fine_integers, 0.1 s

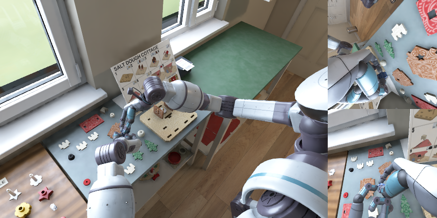R 713 215 115, -28 67 -69, 81 -22 -54, 1, tips 25 47 152, 31 70 152, 3 66 148. L 704 227 98, 85 -36 -40, 52 71 48, 10, tips 25 -34 134, 26 -79 135, 8 -50 80. Base. Camera 226 533 926, 42 -50 -75, -72 -69 6
71304,21525,11499,-19789,-12412,-1657,69,2451,4709,15228,3138,7011,15230,316,6625,14843,70405,22665,9783,9031,17644,972,972,2476,-3419,13399,2608,-7873,13523,781,-4990,8031,0,0,0

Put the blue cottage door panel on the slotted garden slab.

71330,21529,11527,-19793,-12406,-1657,0,2833,7972,13641,2995,5334,14456,748,5201,13950,70348,22649,9749,9034,17640,978,491,2477,-3819,13253,2630,-7567,13430,779,-4979,8029,14,-12,2
